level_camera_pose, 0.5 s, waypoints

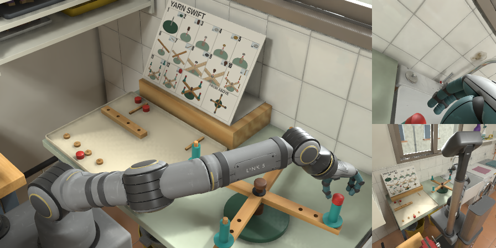R 353 782 762, 13 99 3, 97 -14 21, 38, tips 13 14 105, 18 65 106, 4 65 105. Base. Camera 991, 0 61 79, 100 0 0
R588696440513599503597486521038t500500500i500500500m500500500 B500500500

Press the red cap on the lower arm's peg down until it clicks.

R589700441
